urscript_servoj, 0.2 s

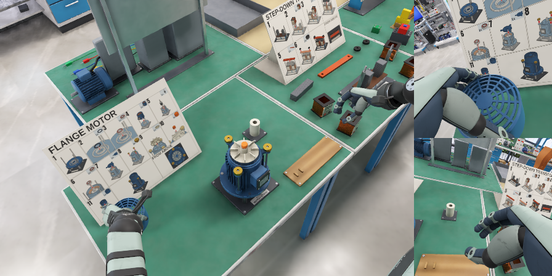R joints 171 96 35 135 75 14 -11, 430 -322 251, 23 44 -87, 88 -47 0, 25, tips 13 20 104, 20 58 106, 6 58 105, -8 34 55. L joints 101 39 53 75 29 12 -13, 677 273 109, 22 -37 -90, -86 -51 0, 81, tips 14 14 102, 18 -94 101, 3 -94 104, -11 -92 102. Torso joints 748. Base. Camera 179 297 902, 53 -35 -77, -64 -76 -10
servoj([2.9841, 1.6703, 0.6123, 2.3616, 1.3132, 0.2363, -0.1945]) # right
rq_move(175) # right
set_thumb([0.013, 0.020, 0.104]) # right
set_index([0.020, 0.058, 0.106]) # right
set_middle([0.006, 0.058, 0.105]) # right
set_ring([-0.008, 0.034, 0.055]) # right
servoj([1.7661, 0.6839, 0.9227, 1.3009, 0.4995, 0.2060, -0.2274]) # left
rq_move(0) # left
set_thumb([0.014, 0.014, 0.102]) # left
set_index([0.018, -0.094, 0.101]) # left
set_middle([0.003, -0.094, 0.104]) # left
set_ring([-0.011, -0.092, 0.102]) # left
set_torso([0.748])
set_base([0.000, 0.000, 0.0000])

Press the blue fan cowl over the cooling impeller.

servoj([2.9840, 1.6669, 0.6154, 2.3610, 1.3143, 0.2327, -0.1920]) # right
servoj([1.8660, 0.6744, 0.9905, 1.4489, 0.6477, 0.2564, -0.1576]) # left
set_thumb([0.010, -0.012, 0.105]) # left
set_index([0.018, -0.078, 0.105]) # left
set_middle([0.005, -0.078, 0.105]) # left
set_ring([-0.010, -0.083, 0.104]) # left
set_torso([0.747])
set_base([0.000, 0.000, 0.0001])
